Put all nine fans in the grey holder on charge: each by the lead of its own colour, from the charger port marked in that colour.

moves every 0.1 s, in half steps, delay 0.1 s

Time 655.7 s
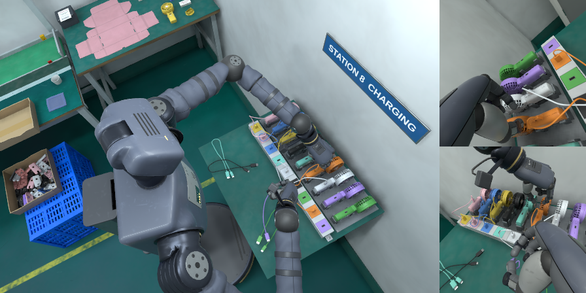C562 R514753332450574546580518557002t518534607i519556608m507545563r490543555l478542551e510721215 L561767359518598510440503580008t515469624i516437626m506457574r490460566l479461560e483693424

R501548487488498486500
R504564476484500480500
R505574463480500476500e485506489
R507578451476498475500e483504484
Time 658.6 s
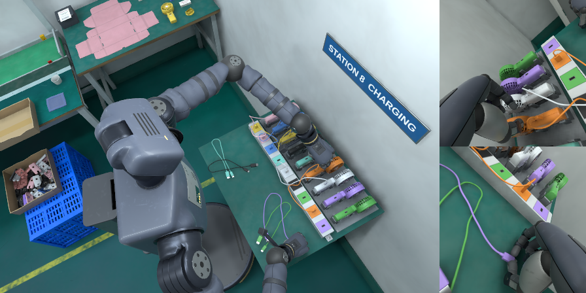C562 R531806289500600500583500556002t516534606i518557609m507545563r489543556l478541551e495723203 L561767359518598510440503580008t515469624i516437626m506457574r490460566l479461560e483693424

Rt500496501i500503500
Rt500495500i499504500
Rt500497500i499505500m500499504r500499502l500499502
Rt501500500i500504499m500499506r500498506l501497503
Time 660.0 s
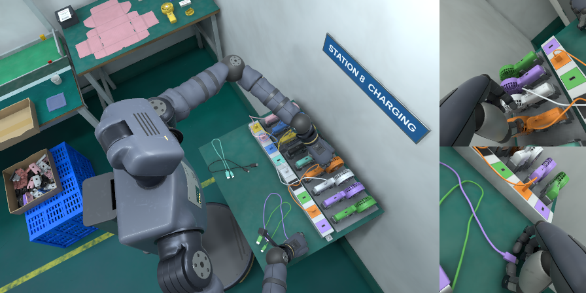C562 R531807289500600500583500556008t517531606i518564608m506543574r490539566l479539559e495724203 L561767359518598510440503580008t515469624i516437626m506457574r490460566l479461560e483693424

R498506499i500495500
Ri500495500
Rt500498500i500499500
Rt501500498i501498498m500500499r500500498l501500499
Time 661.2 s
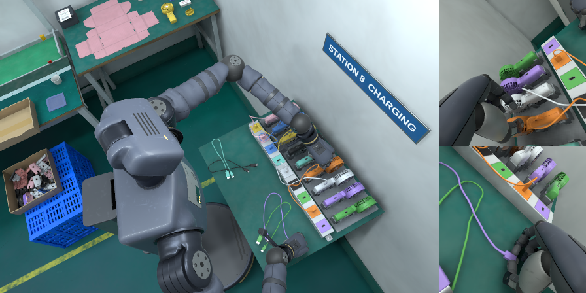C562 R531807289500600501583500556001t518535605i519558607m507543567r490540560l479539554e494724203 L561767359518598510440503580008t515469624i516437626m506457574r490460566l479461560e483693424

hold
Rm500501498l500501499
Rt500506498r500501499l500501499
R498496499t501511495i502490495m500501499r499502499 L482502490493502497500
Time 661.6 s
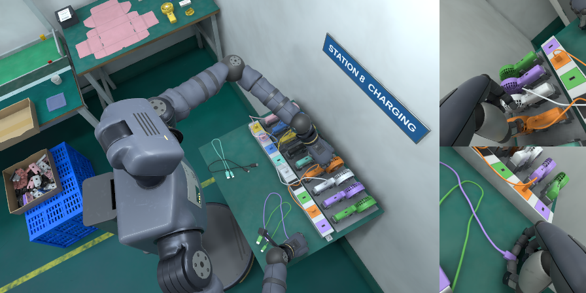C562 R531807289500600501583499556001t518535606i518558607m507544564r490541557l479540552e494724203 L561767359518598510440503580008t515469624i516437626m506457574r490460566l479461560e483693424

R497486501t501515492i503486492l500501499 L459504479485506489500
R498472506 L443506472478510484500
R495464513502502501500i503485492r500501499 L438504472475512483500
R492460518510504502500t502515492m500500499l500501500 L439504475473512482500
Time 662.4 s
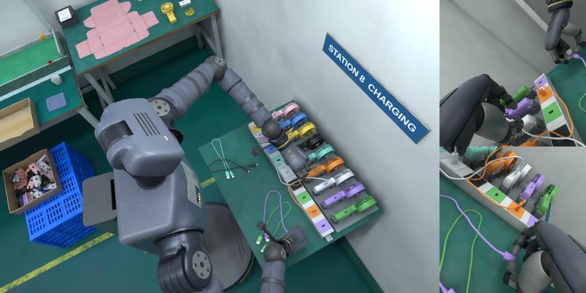C562 R528794296497599513586496552001t518535606i519557608m507545563r490543556l478542551e494722201 L540768348538589475457541581008t515469624i516437626m506457574r490460566l479461560e466702434

R488474534524510506500e493506501 L450504479474512480500
R488478534524510506500 L451504477474514480500
R488480534524510506500 L452506475473514482500
R486480533524508506500 L454506474473512482500
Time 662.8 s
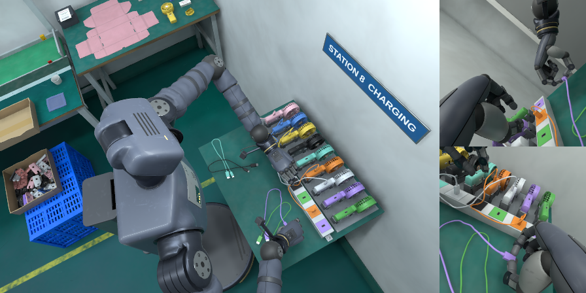C562 R525789304494595531589491544001t518535606i519557608m507545563r490543556l478542551e492724201 L530768342547576455472562574008t515469624i516437626m506457574r490460566l479461560e464702435

R486480533522508505500 L455506473473512482500
R486484533522510505500 L458510471473512482500
R488484534524510506500 L462514467473512482500
R486484533522508505500 L476518464481510488500
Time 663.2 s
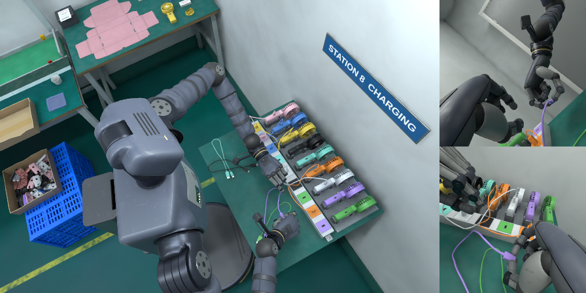C562 R522784312493588547593488536001t518535606i519557608m507545563r490543556l478542551e488728202 L520770335551557436488578561008t515469624i516437626m506457574r490460566l479461560e463709433

R486486529519508506500 L493520465
R490490520512506503500 L502514475498500499500e514516482
R497496507504502500500
hold
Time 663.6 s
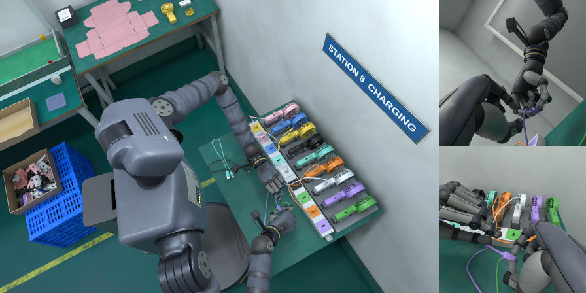C562 R520781318493582557595487530001t518535606i519557608m507545563r490543556l478542551e484733204 L519773329551551431493582556008t515469624i516437626m506457574r490460566l479461560e465716428

hold
hold
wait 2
R498502499
hold
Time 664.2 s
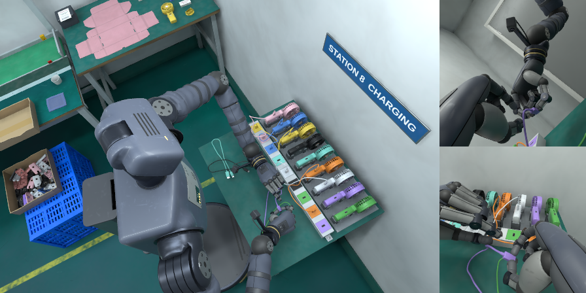C562 R520782318493582557594487530001t518535606i519557608m507545563r490543556l478542551e484733204 L519773329551551431493582556008t515469624i516437626m506457574r490460566l479461560e466716428

hold
L490506487496494505500
L482514475492486508500
L485518468493488506500
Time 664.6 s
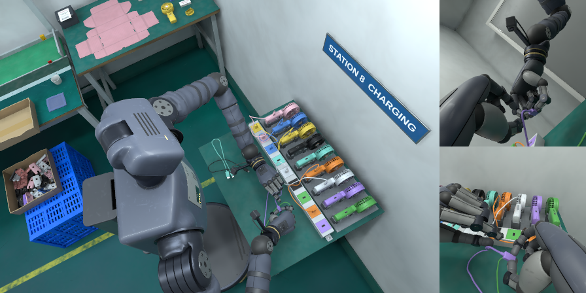C562 R520782318493582557594487530001t518535606i519557608m507545563r490543556l478542551e484733204 L517774327552551432489583554008t515469624i516437626m506457574r490460566l479461560e465717427

L495520470494492504500
L504518476
L506514481
L506508492t500500501
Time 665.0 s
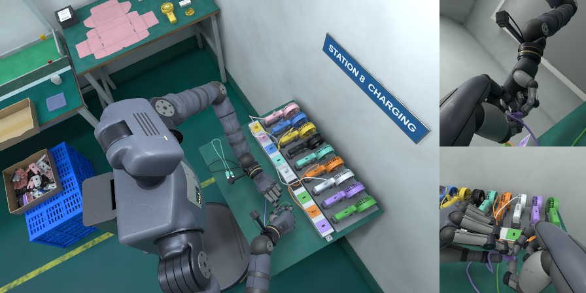C562 R520782317493582557594487530001t518535606i519557608m507545563r490543556l478542551e484733204 L517777321555550433485585551008t515469624i516437626m506457574r490460566l479461560e463725423

hold
R499498502
hold
Lt500494500i500505500
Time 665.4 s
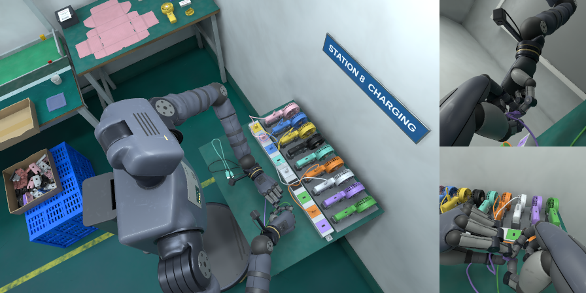C562 R520782318493582557594487530001t518535606i519557608m507545563r490543556l478542551e484733204 L517778320555550433485585551008t515470625i516437626m506457574r490460566l479461560e463726422

Lt500493500i500506500
Lt500493500i500506500
Lt500493499i501506500
Lt500493499i501505500
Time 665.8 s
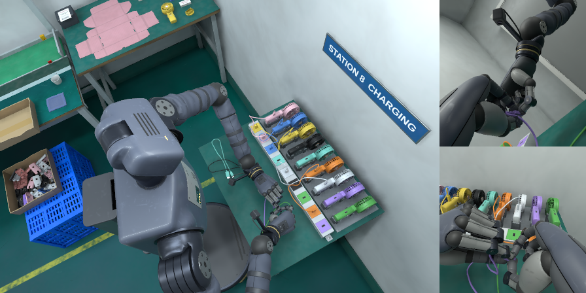C562 R520782318493582557594487530001t518535606i519557608m507545563r490543556l478542551e484733204 L517778320555550433485585551000t515463625i516442626m506457574r490460566l479461560e463726422

hold
Lt501492498i501509497m500500499r500500499l500500499
Lt501487496i502514495m500500497r500500497l500500498
Lt502485495i503516494l501500497
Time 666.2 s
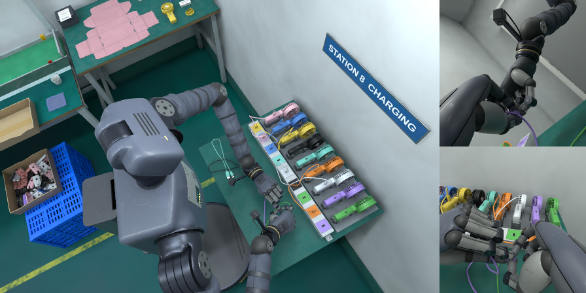C562 R520782318493582557594487530001t518535606i519557608m507545563r490543556l478542551e484733204 L517778320555550433485585551000t515461625i516443627m506457573r490460565l479461559e463726422

Lm500500497r500500497
Lt501485495m500500497r500500497l501499497
Lm500500497r500500497
Rt503515492i503485489 Lm500500497r500500497l500500498
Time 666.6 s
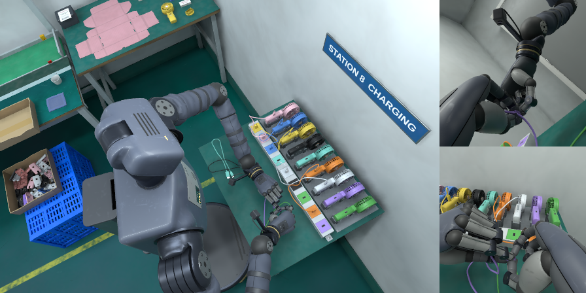C562 R520782318493582557594487530001t518535606i519557608m507545563r490543556l478542551e484733204 L517778320555550433485585551000t515460625i517444626m506457569r490460561l479461555e463726422

Ll500500498
R500500500 Lt501491496i501510496m501500500r499500500l501500500
Lt501500498i500502498m500500504r499499503l500500502
Lt501506499i499496499m500500506r500500504l500500505
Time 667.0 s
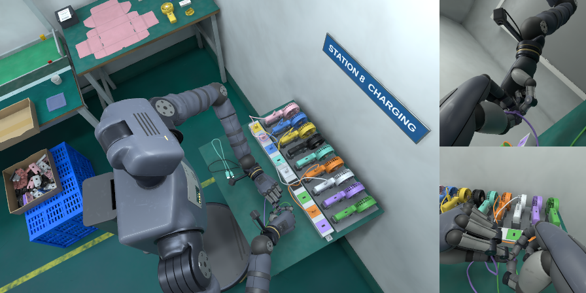C562 R520782318493582557594487530002t518534607i518557608m507545563r490543556l478542551e484733204 L517778320555550433485585551000t515461625i517444626m507457568r490460560l479460554e463726422

Lt500506500i498495500m500500506
Lt500506500i498496500m500500502r500500502l500500503
L498498499503500499500t500504500i499498500m500500501r500500502
L501496498509500499500r500500502
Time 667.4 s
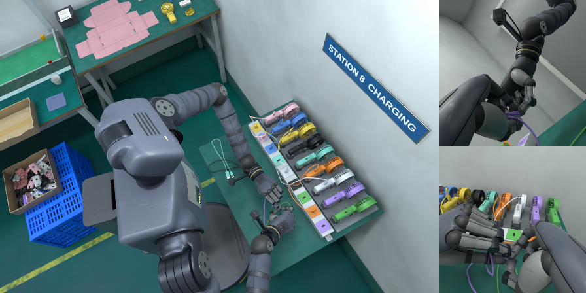C562 R520782318493582557594487530002t520534607i519557608m507545563r490543556l478542551e484733204 L517778320555550433485585551005t514468624i515439626m507457574r490460564l479461559e463726422

L501496498513502499500
L500496500511502500500t501499500r500500501
hold
hold
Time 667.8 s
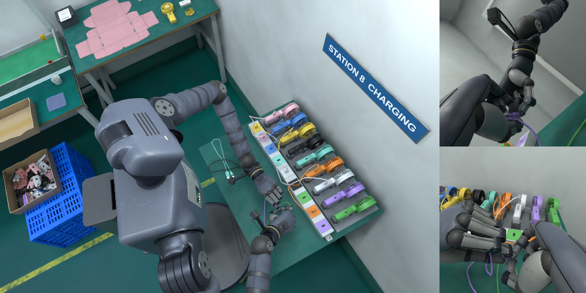C562 R520782318493582557594487530002t520534607i519557607m507545563r490543556l478542551e484733204 L517778320554555437485581557006t515469624i515439625m507457574r490460566l479461559e463724423

Lt500499500
Lt500497500i501504500
Lt500496500i501505500
Rt499516492i503486491 Lt500496500i501505500
Lt500496500i500505500
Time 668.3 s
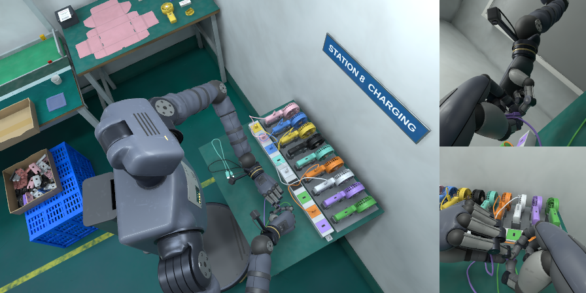C562 R520782318493582557594487530002t520534607i519557607m507545563r490543556l478542551e484733204 L517778320554555437485581557001t515465624i516442626m507457574r490460566l479461559e463724423

Lt500496500i501506500
Lt500499500
Lt500495499i501507498
Lt500489497i501512496m500500497r500500497l500500498
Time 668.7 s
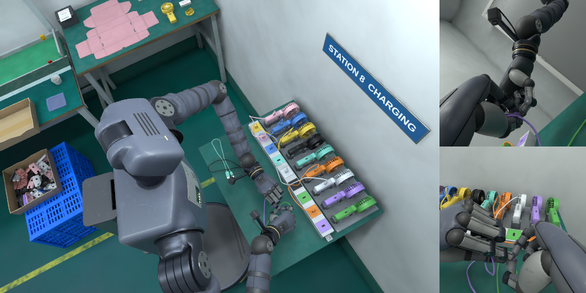C562 R520782318493582557594487530001t519535607i519557608m507545563r490543556l478542551e484733204 L517778320554555436485581557000t515464625i517445627m507457574r490460566l479461559e463724423

Lt501487496i502513495l501500497
Lm500500497r500500497
Lt500492498i501509497m500500497r500500497l501499498
Lt500494499i501507498m500500497r500500497l500500498
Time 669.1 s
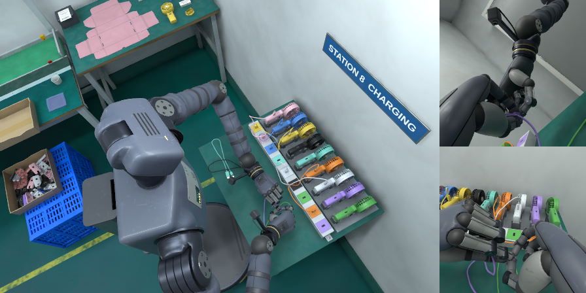C562 R520782318493582557594487530001t519535607i519557608m507545563r490543556l478542551e484733205 L517778320554555437485581557000t515463625i517446626m507457570r490460563l479460557e463724423

Lt500494498m500500497r500499498l500500498
hold
Lt500496498i500505498m500500501r500500501l500500501
Lt500501499i500499499m500500504r499500503l500500503
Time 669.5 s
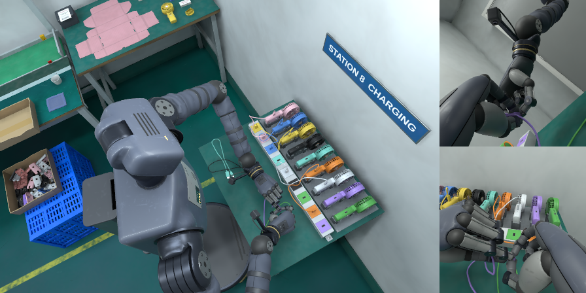C562 R520782318493582557594487530001t518535607i519557608m507545563r490543556l478542551e484733204 L517778320554555437485581557000t515463625i516445626m507457567r491459560l479460554e463724423

Lt500504500i500495499m500500506r499500504l500500503
Li500494499m500500505r500499503l500500503
Lt500503500i499495499r500500502
Li499498500r500500502
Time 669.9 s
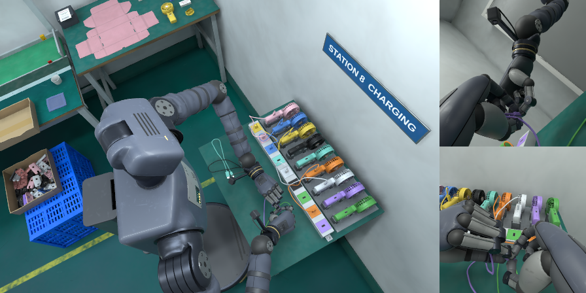C562 R520782318493582557594487530001t518535607i519557608m507545563r490543556l478542551e484733204 L517778320554555437485581557003t515467624i516440625m507457574r490459564l478460558e463724423

L502500501l500501501
L505500504
Lt500499500
Ll501500500
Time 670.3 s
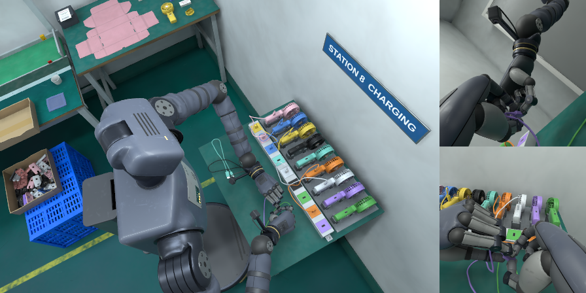C562 R520782318493582557594487530001t518535607i519557608m507545563r490543556l478542551e484733204 L518778321554555437485581557005t515468624i515439625m507457574r490459566l478461560e463724423

hold
hold
hold
Lt500496500i501504500
hold
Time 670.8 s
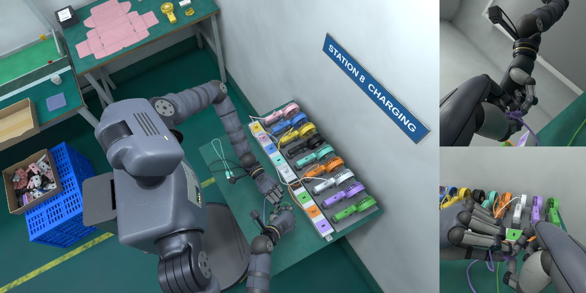C562 R520782318493582557594487530001t518535607i519557608m507545563r490543556l478542551e484733204 L518778321554555437485581557004t515467624i515439625m507457574r490459566l479461560e463724423

Lt500496500i501504500
Lt500496500i500504500
Lt500496500i499500500
Lt500499500i500501500
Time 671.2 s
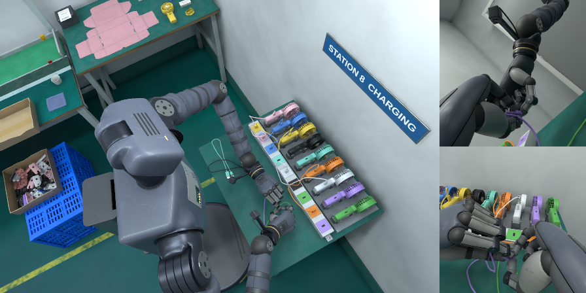C562 R520782318493582557594487530001t518535607i519557608m507545563r490543556l478542551e484733204 L518778321554555437485581557000t515463624i516443626m507457574r490459566l479461560e463724423

Lt500494498i501507498m500500499r500500499l500500499
Lt501490497i502512497m500500497r500500497l500500497
Lt501489496i502512496l501500497
Lt501489496i502512495m500500497r500500497
